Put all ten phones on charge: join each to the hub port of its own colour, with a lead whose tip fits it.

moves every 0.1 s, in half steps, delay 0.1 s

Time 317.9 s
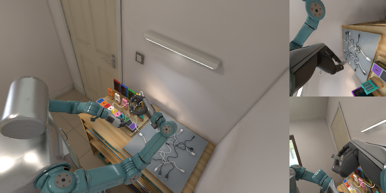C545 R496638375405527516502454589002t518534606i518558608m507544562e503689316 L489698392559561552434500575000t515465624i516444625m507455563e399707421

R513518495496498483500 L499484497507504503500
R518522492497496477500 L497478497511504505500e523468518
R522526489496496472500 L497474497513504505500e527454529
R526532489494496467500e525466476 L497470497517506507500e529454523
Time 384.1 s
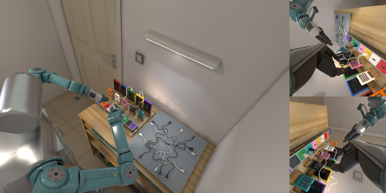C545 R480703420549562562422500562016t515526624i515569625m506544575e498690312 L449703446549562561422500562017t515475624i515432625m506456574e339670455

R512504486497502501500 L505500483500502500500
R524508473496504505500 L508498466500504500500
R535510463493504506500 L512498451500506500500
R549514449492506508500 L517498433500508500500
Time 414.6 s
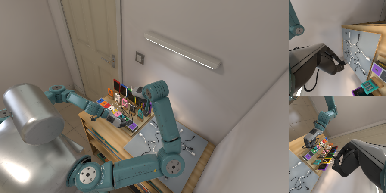C545 R512637382526591532422500563000t518537606i519554608m507545563e541644311 L489698392559562552434500575003t516466624i517442625m507455563e383674420

hold
hold
hold
B499501497
B496506484
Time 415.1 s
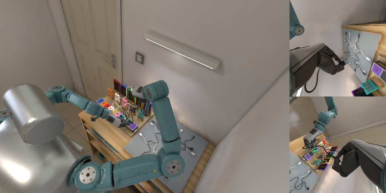C545 R512637382526591532422500563000t518538606i519554608m507545563e541644311 L489698392559562552434500575003t516466624i517442625m507455563e383674420

B491513466
B487520452
B485522446
B486521449
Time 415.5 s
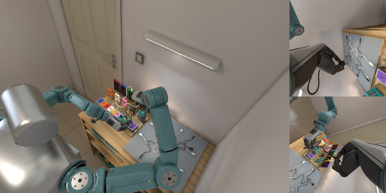C545 R513637372528591529428500569000t518538606i519554608m507545563e535644298 L491698384563562546441500581003t516466624i517442625m507455563e388674421

B490515462
B495508481
hold
hold
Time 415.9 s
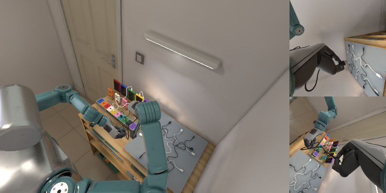C545 R510637358532591526437500577000t518538606i519554608m507545563e524644283 L490698372569562539451500587003t516466624i517442626m507455563e392674421

hold
hold
hold
hold
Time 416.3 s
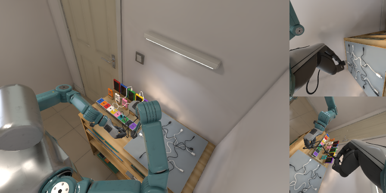C545 R511637358531591526436500577000t518538606i519554608m507545563e525644283 L490698373568562539451500587003t516466624i517442626m507455563e392674422

hold
hold
R502506501499502502500 L499494502502500501500
R505514503498502503500 L498488506506500502500
R513526506496504507500 L499476509512500503500
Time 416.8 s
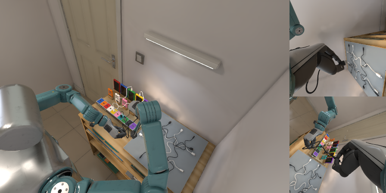C545 R511637358531592525437500578000t518538606i519554608m507545563e525644283 L490698373568562539451499587003t516466624i517442626m507455563e392674422

R516538508493506510500 L498466513518500505500
R522552510491510513500 L495456518523500506500t505476490
R527564513489512517500 L493446524529500507500
R530574516488512521500 L493436529533500508500
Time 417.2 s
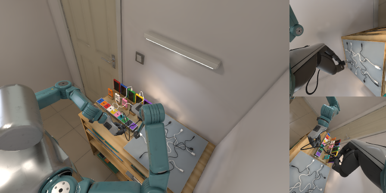C545 R514645360526595520441499580000t518538606i519554608m507545563e525648282 L489691376566559546451487586003t517466624i517442626m507455563e394666423

R534580518487512523500 L494432530537500510500
R534584518485514522500 L493430529537500510500
R529582517487516520500 L494432527537500510500
R523578516488516521500 L499436523537502510500t500476491
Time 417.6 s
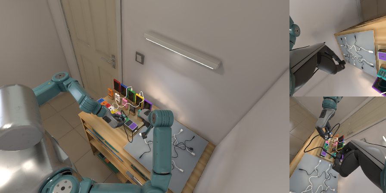C545 R520662363512599508449499586000t518538606i519554608m507545563e525655282 L488677383563549560453462580003t520466624i517441626m507455563e397649422

R520574513491516520500 L503440517537504510500
R514570512491516520500e498522496 L505442511535506512500
R505566511494518520500 L509446504535508512500
R499560509495520518500 L513450499535510512500
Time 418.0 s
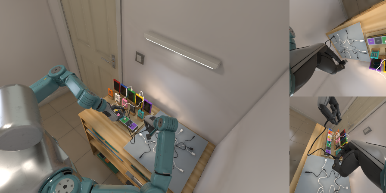C545 R524680366494600499461499592000t518538606i519554608m507545563e525662282 L488661387562535571461436566003t519466624i517441626m507455563e400632416

R494558508497520519500 L515456496534510514500
R493558507497520519500 L516456494534510514500
R491558506497520519500 L516456494534512514500
R491558506498520518500 L517456492534512514500e512452457
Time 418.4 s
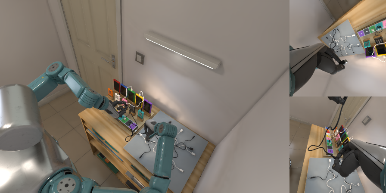C545 R523691368481598498473497596000t518538606i519554608m507545563e524666280 L491652387564524573471420552003t519466624i517441626m507455563e404625410

R491556506498520518500 L518456495535512512500e504444455
R491558506495520518500 L518454495534512511500e504450455
R491558506495520518500 L516454494533512512500e506464458
R490558508498520518500 L515458496531512511500e509472462
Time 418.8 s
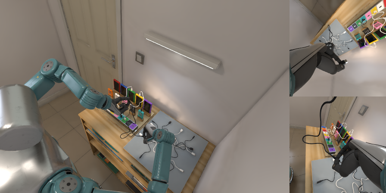C545 R520704369468595499489497599000t518538606i519554608m507545563e523672278 L495642385569511571483407532003t519466624i517441626m507455563e405615401

R490558508499520516500 L513462495529510510500t500476490i504525488e507480468
R490558508498518513500 L511470495523508508500e508486474
R490558508498514511500 L509476497519506508500
R490558508498512506500 L506482502514504505500
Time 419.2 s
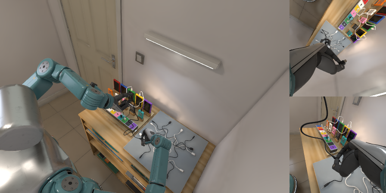C545 R517717371456590503504499600000t518538606i519554608m507545563e521678277 L498633384574502567493401511003t518466624i516442625m507455563e407610393

R487556508499512504500 L503490499508502503500
R487552508501510503500 L501496498
R489548509500508500500
R490540508500506500500 Lt499476490
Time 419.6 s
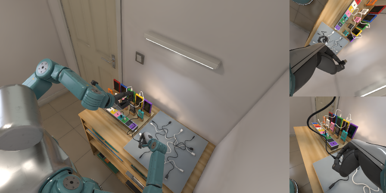C545 R515729373453588506512500599000t518538606i519554608m507545563e519683277 L499631384575500566495400506003t518466624i516442625m507455563e407609392

R492530504500504500500e498506503
R495520504
R498512503
R499506502500502500500
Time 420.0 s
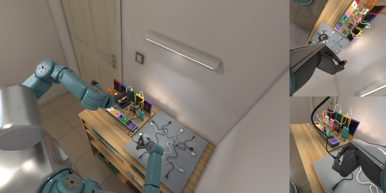C545 R513735374453588507515500599000t518538606i519554608m507545563e518684277 L499631384575500566495400506003t516466624i516441625m507455563e407609392

R500502500
hold
hold
hold
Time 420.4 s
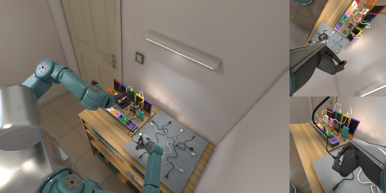C545 R513735374453588507515500599000t518538606i519554608m507545563e518685277 L499631384575500566495400506003t516466624i516441625m507455563e407609392

Rt503522484i505479483
Rt501512493i502489493
Rt500499500i500499500
Ri500501500
Rt500498500i499502500
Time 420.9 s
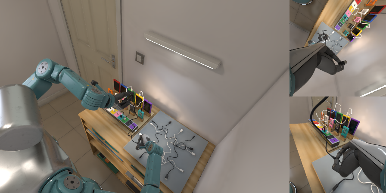C545 R513735374453588507515500599000t518536607i519554609m507545563e518685277 L499631384575500566495400506003t516466624i516441625m507455563e407609392

Rt500498499
Rt500497499i499503499
Rt500492501i499510499m500499504
Rt499489501i499513499m500500506
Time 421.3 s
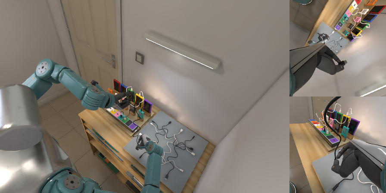C545 R513735374453588507515500599003t518533606i518557608m507545563e518685277 L499631384575500566495400506003t516466624i516441625m507455563e407609392

Rt499493501m500500506
Rt499497500m500500506
Rm500499505
hold
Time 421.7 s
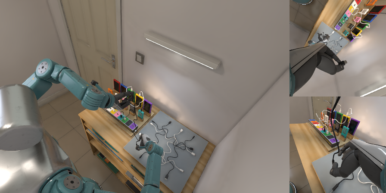C545 R513735374453588507515500599017t517525607i517569608m507544571e518685277 L499631384575500566495400506003t516466624i516441625m507455563e407609392

hold
Rm500500501
R502498497
R507494493
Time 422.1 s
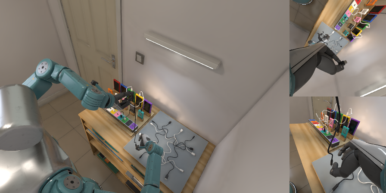C545 R513735374453588507515500599016t517525607i517569608m507543574e518685277 L499631384575500566495400506003t516466624i516441625m507455563e407609392

R513490485501498498500
R518484476501498496500
R515482474500496490500
R507484476501492481500
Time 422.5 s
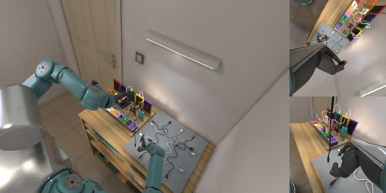C545 R516733370456589507514499599016t517525607i517569608m507543574e519683274 L499631384575500566495400506003t516466624i516441625m507455563e407609392

R500486478502488472500
R495488479502486468500
R492490480504486466500
R491492482502486465500
